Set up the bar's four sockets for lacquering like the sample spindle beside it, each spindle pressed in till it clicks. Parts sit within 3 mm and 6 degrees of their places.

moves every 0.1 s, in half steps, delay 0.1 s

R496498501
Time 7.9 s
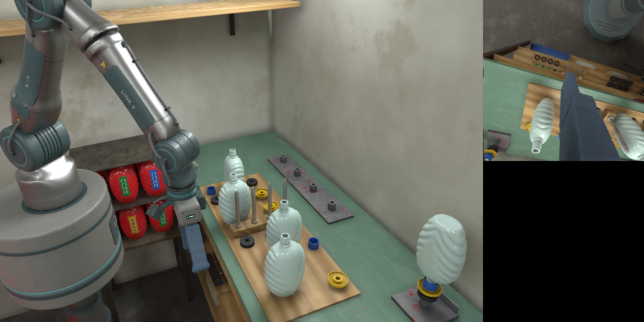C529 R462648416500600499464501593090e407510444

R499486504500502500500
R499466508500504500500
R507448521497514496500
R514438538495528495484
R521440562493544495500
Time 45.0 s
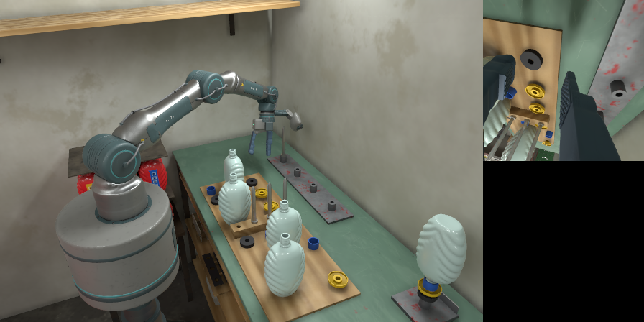C529 R519690600496592460600506505061e463596558

R476522461475552483500
R466526446474540490500
R458528433475530495500
R462526435482516501500
R475520451492506501500
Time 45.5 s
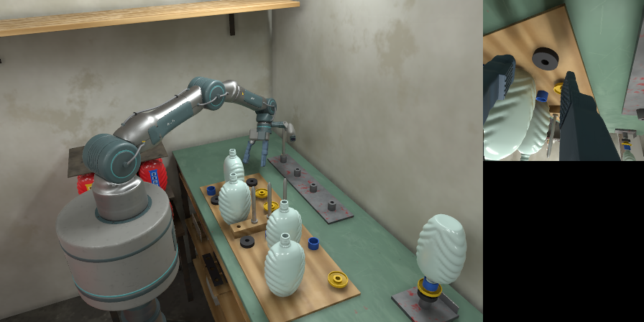C529 R511697587488582444596495472061e463599559

R486512472496502501500
hold
hold
hold
R496512488
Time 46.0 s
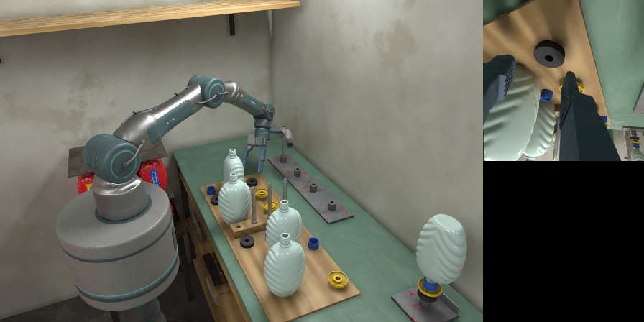C529 R509699584488581443596495472061e463598558

R493528481
R492538475500498498500
R494534473
R495528477
R495520480502502500460
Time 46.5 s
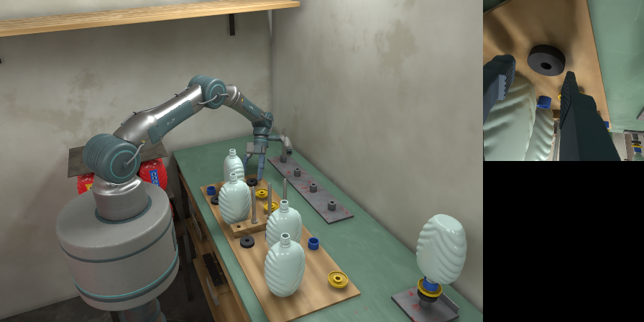C529 R508708579489581443596494473061e464598558

R494510489502502500460
R495500497500500500460
R496496499500500500460
R496498499500500500490
R498496498500500500490
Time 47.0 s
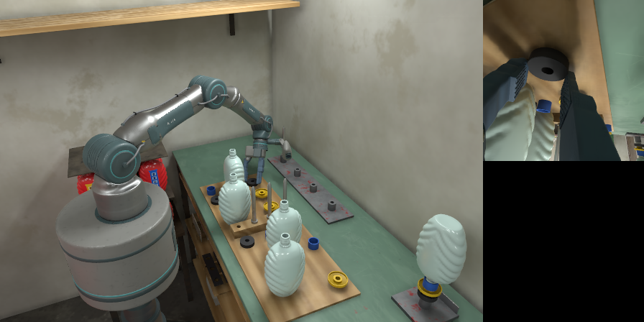C529 R507709578488581443596494472046e464598558

R498496498500500500490
hold
hold
hold
R499480496
R500458498502498500500
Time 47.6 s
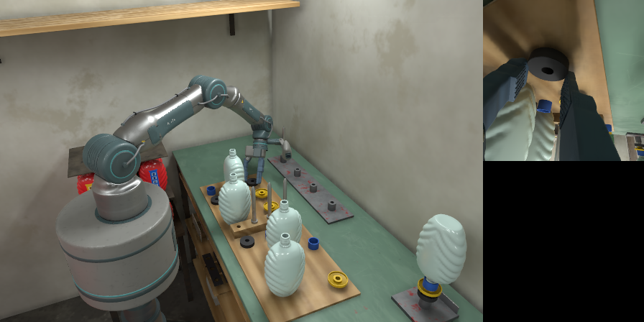C529 R507708578488581443596494472046e464598558

R507434503504492501500
R514418510508482503500
R525412521513464504500
R535414531519448503500
R539424535519440503500
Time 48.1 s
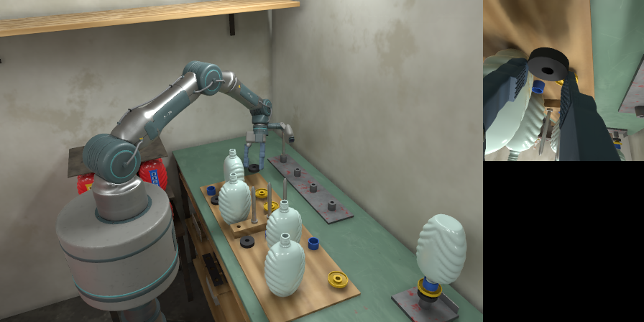C529 R512689583499586449600498496046e460582554

R540430537516438502500
R538438539514436502500
R536440543512434500500
R537442545510434497500
R537442549507434495500
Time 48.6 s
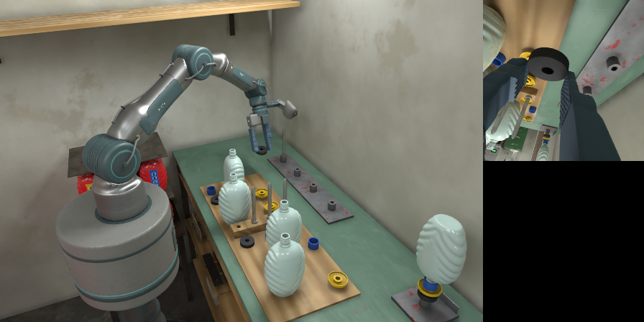C529 R524672595526591467583497556046e454569551

R536444552505434493500
R536446557503434492500
R537446563501434490500
R538446569500436488500
R539448577500438484500
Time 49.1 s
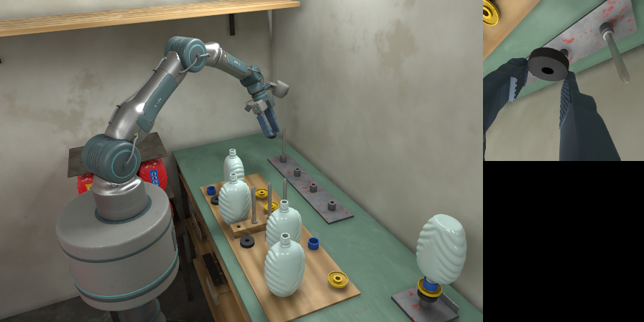C529 R533660610544589486542493590046e450563550

R542452585497440482500
R543466587497448482500
R544480583498460484500
R533498562499476490500
R522506539501488494500
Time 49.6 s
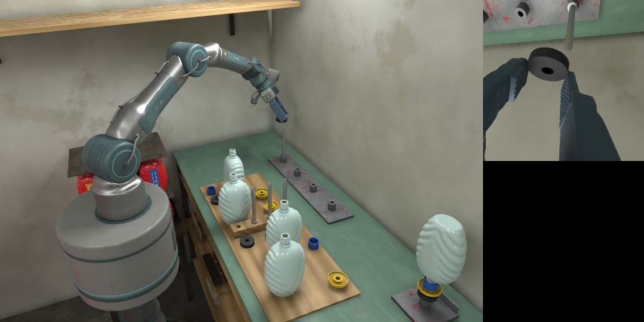C529 R544653631557582503502494600046e452571555

R510506517
R503500504
R497498496500500500500
hold
R497500496
R498516498498500502500
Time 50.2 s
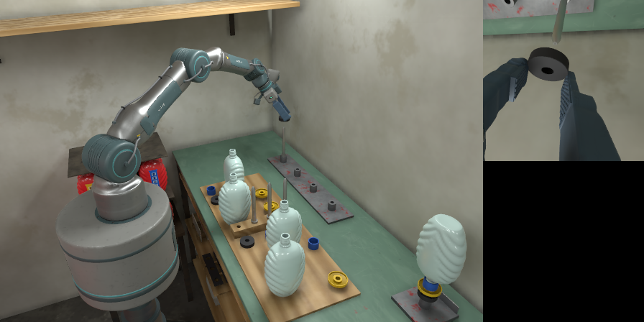C529 R545654634558581505500494600046e452574556

R496534501497500505500
R496546499
R498546498
R497548496
R497552496
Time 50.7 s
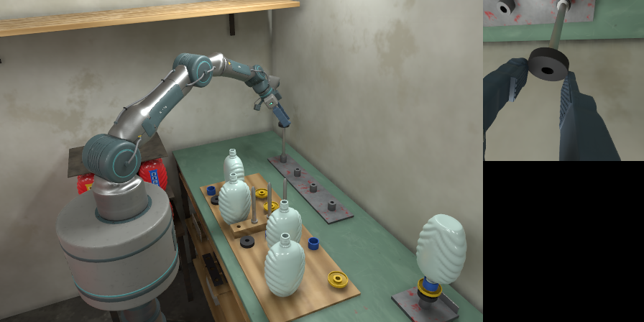C529 R545664634556582504500495600046e454581559

R499566496
R497578496
R497588496
R497586496
R497576496
